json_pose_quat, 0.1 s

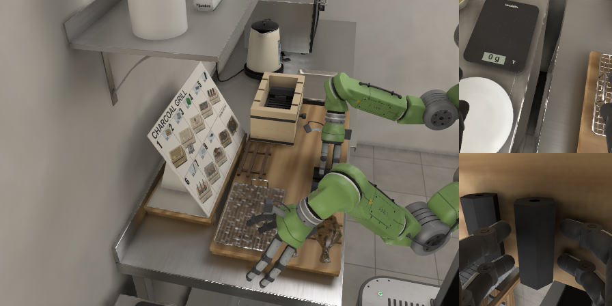R 433 -12 973, 0 48 -87, 1 -87 -48, 43, tips 18 -29 147, 18 29 147, -18 29 147, -18 -29 147. L 568 430 1087, 63 14 -77, 21 -98 0, 126, tips 18 74 147, 18 -74 147, -18 -74 147, -18 74 147. Base. Camera 459 1047 1866, 20 -75 -62, -97 -24 -2
{"right": {"position": [0.433, -0.012, 0.973], "rotation": [0.250, -0.968, -0.004, 0.000], "gripper": 0.043, "thumb": [0.018, -0.029, 0.147], "index": [0.018, 0.029, 0.147], "middle": [-0.018, 0.029, 0.147], "ring": [-0.018, -0.029, 0.147]}, "left": {"position": [0.568, 0.430, 1.087], "rotation": [0.037, -0.934, -0.099, -0.341], "gripper": 0.126, "thumb": [0.018, 0.074, 0.147], "index": [0.018, -0.074, 0.147], "middle": [-0.018, -0.074, 0.147], "ring": [-0.018, 0.074, 0.147]}, "base": [0.000, 0.000, 0.000]}

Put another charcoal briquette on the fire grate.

{"right": {"position": [0.433, -0.012, 0.972], "gripper": 0.042, "thumb": [0.018, -0.028, 0.147], "middle": [-0.018, 0.028, 0.147], "ring": [-0.018, -0.027, 0.147]}}
